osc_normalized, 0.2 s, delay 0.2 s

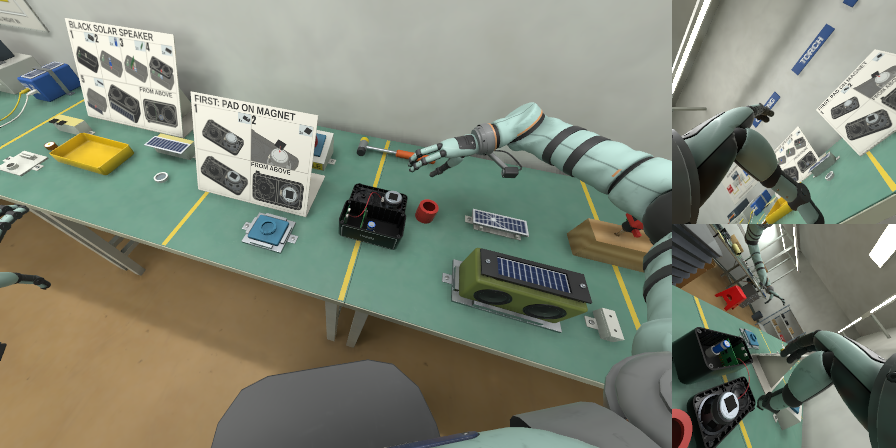R 540 -285 160, 19 50 -85, -10 87 48, 61, tips 12 3 105, 18 76 105, 3 76 105. L 426 452 172, 78 -25 -57, -55 18 -82, 81, tips 13 31 89, 18 -110 90, 4 -110 90. Base. Head -8 47. Camera 138 -12 553, 57 -10 -81, -15 -99 2

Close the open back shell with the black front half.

[0.043, 0.066, -0.081, -0.203, 0.037, 0.058, -0.50, 0.000, 0.000, 0.000, 0.000, 0.000, 0.000, 0.000, 0.000, 0.000, 0.000, 0.000, 0.000, 0.000, 0.000, 0.000, -1.00, 0.000, 0.000, 0.000, 0.000, 0.000, 0.000, 0.000, 0.000, 0.000, 0.000, 0.000, 0.000, 0.000, 0.000]
